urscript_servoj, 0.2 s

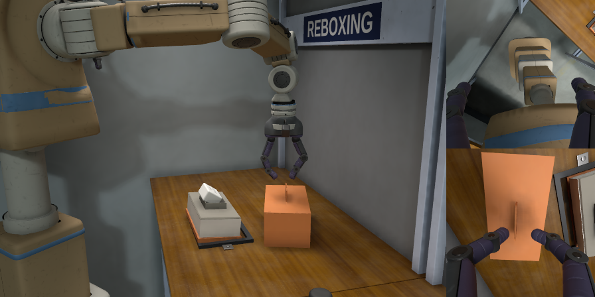R joints 97 56 -114 75 -73 8 -11, 404 -490 151, 0 0 -100, -50 86 0, 28, tips 0 -23 146, 0 21 147. L joints 135 12 -86 112 -84 45 -76, 266 100 424, 0 0 -100, 0 -100 0, 126, tips 0 75 146, 0 -74 147. Torso joints 667. Base. Camera -473 -967 459, 77 59 -24, 60 -80 -2
servoj([1.6953, 0.9721, -1.9962, 1.3079, -1.2736, 0.1455, -0.1848]) # right
rq_move(199) # right
set_thumb([0.000, -0.023, 0.146]) # right
set_index([0.000, 0.021, 0.147]) # right
servoj([2.3481, 0.2124, -1.5013, 1.9580, -1.4626, 0.7854, -1.3226]) # left
rq_move(0) # left
set_thumb([0.000, 0.075, 0.146]) # left
set_index([0.000, -0.074, 0.147]) # left
set_torso([0.667])
set_base([0.000, 0.000, 0.0000])

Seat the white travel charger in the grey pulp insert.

servoj([1.6946, 0.9998, -1.9697, 1.4340, -1.2855, 0.1111, -0.1176]) # right
rq_move(85) # right
set_thumb([0.000, -0.056, 0.146]) # right
set_index([0.000, 0.055, 0.147]) # right
servoj([2.3481, 0.2128, -1.5007, 1.9589, -1.4626, 0.7855, -1.3218]) # left
set_base([0.000, 0.000, 0.0002])
